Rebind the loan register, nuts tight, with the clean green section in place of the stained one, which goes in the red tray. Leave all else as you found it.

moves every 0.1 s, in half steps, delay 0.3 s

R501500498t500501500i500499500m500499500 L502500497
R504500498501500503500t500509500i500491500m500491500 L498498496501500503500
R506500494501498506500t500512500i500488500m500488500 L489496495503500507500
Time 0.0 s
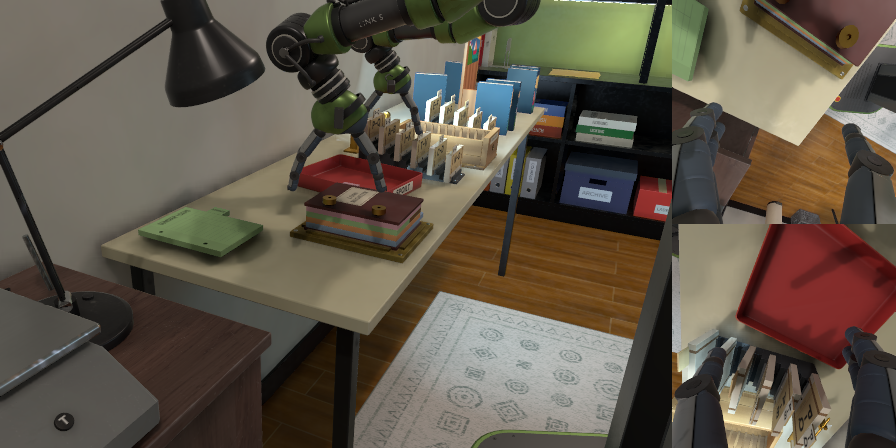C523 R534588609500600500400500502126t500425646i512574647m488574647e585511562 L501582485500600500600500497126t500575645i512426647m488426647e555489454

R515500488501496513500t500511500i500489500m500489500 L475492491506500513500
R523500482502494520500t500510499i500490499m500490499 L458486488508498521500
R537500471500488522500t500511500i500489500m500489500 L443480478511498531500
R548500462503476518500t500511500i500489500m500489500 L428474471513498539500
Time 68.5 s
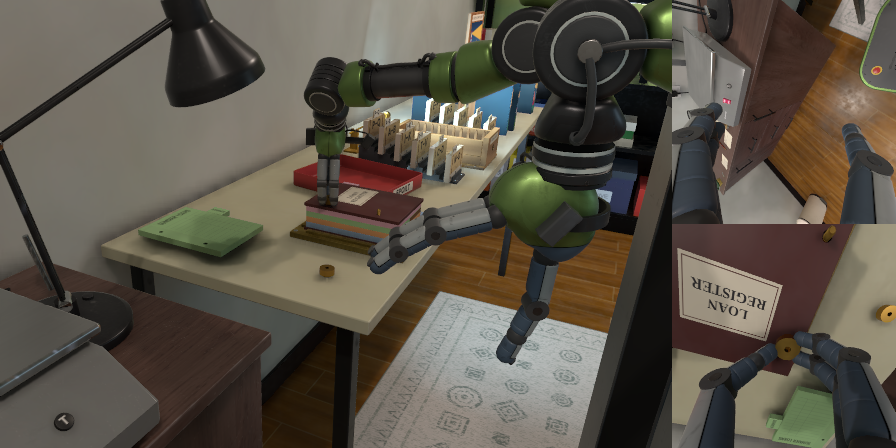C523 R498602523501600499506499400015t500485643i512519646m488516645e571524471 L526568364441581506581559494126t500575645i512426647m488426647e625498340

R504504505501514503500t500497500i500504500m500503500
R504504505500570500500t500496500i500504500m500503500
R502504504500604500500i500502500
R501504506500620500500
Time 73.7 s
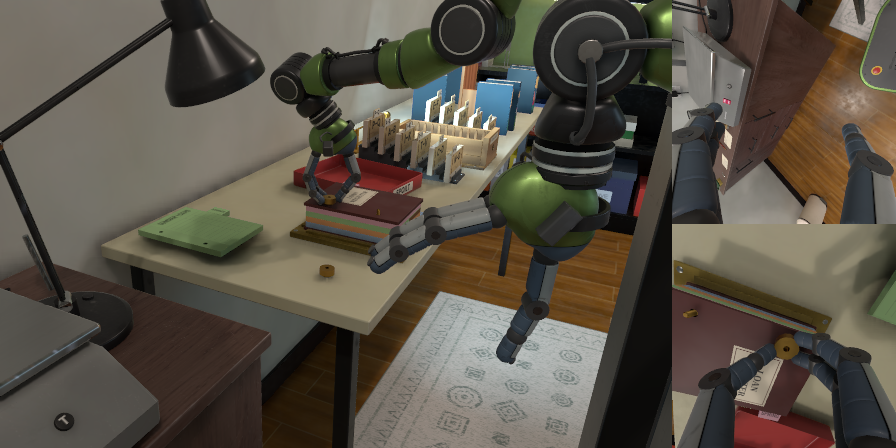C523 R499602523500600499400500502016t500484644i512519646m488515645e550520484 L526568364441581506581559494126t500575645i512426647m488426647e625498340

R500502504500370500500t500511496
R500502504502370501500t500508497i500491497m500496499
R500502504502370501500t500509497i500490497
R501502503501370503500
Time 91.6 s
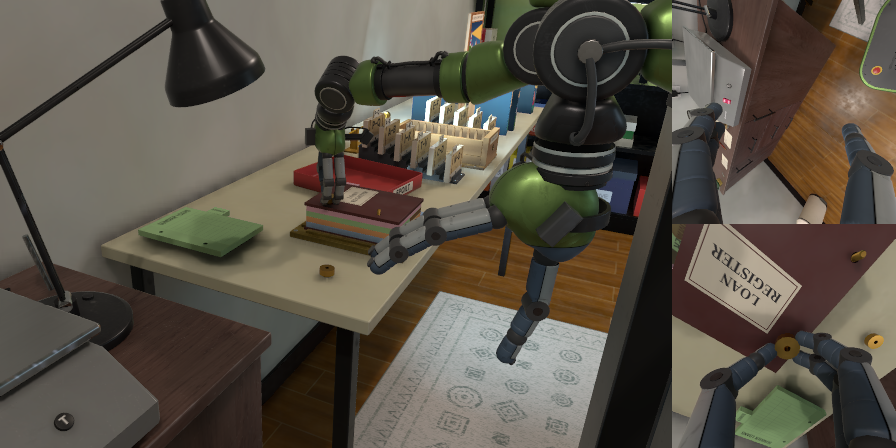C523 R497601523501600499536499407017t500484645i512521647m488516646e574524470 L526568364441581506581559494126t500575645i512426647m488426647e625498340

R503506507500576500500t500494500i500504500m500505500
R504506505499606502500t500494500i500503499m500505499
R501504506502622501500i500500499
R500502504500628500500t500497501i500499500m500502500
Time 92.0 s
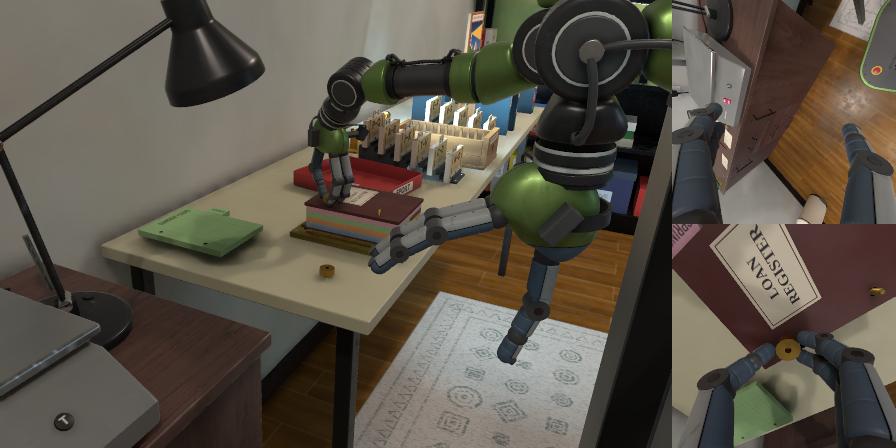C523 R498601523501600500554499416024t500481645i512523647m488521647e576524468 L526568364441581506581559494126t500575645i512426647m488426647e625498339

R500502504501632498500
R501502503501632498500
R502504501499630497500t500505500i500495500m500496500
R500504500499630497500m500495500
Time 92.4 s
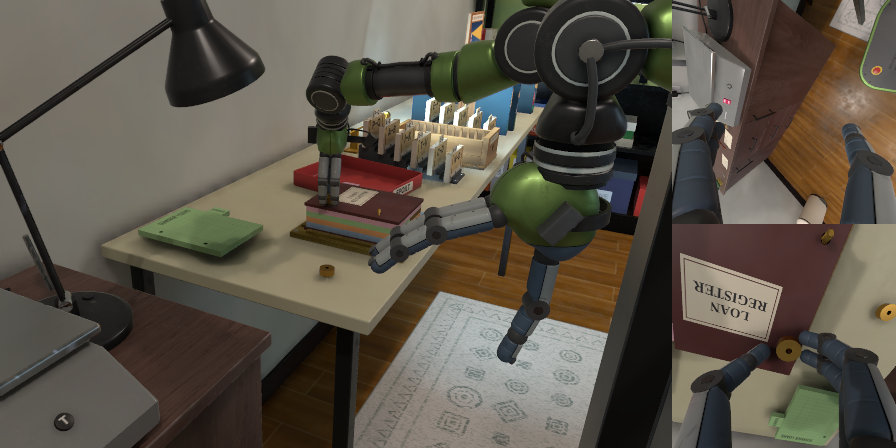C523 R499602524499600499484499401033t500475645i512525646m488525646e571524472 L526568364441581506581559494126t500575645i512426647m488426647e625498340

R500504500498630499500t500506500i500494500
R500502500498630499500t500505500i500499500m500495500
R502502501498604499500m500495500
R501502503497526498500t500501499i500498499m500499500
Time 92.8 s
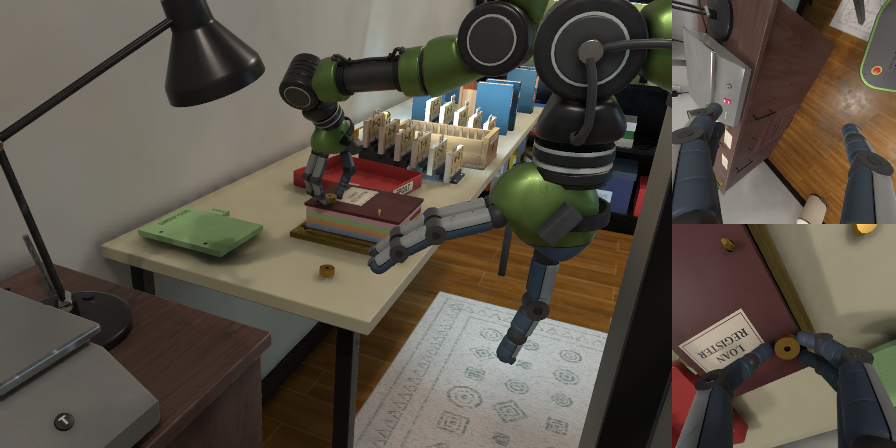C523 R499602524499600500418500442026t500479646i512521647m488522646e559522478 L526568364441581506581559494126t500575645i512426647m488426647e625498340

R498504503498444499500t500505498i500494498m500498499
R498504503497390501500t500509496i500490497m500496498
R498504503499374502500t500512496i500489497m500494498
R500502504500370500500t500507497i500493498m500498499
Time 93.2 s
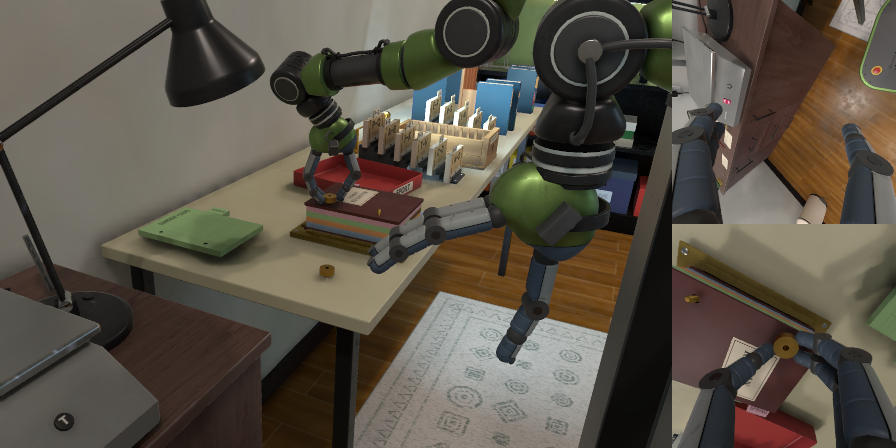C523 R499601524500600500401500483021t500481646i512521647m488518646e552521483 L526568364441581506581559494126t500575645i512426647m488426647e625498340

R500502504500370500500t500506498
R500502504500370500500t500507498i500491498m500498500
R501504503501370503500i500489497m500496499
R501504503501370503500t500508497i500488496m500495498
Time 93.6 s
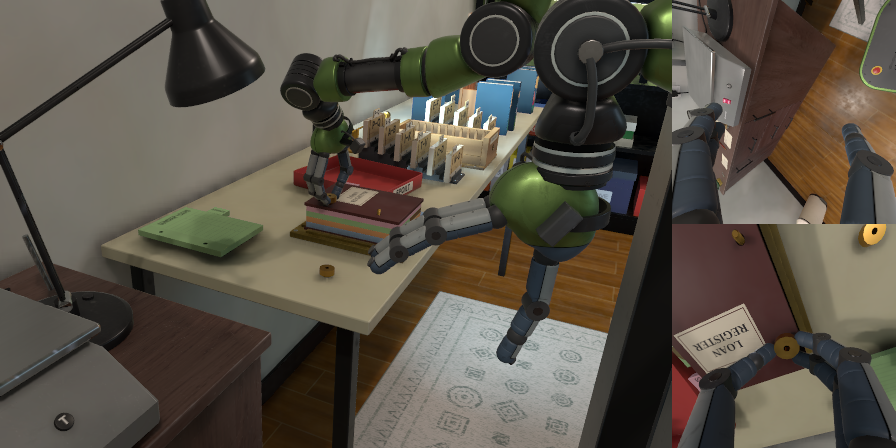C523 R498602524500600499439499421018t500483645i512520647m488516645e560523477 L526568364441581506581559494126t500575645i512426647m488426647e625498340

R501502503501372503500t500505498i500492498m500496499
R501504503501382503500t500501500i500498500m500499500
R502504504501392503500t500499500i500502500m500501500
R502504504501440503500t500497500i500503500m500503500
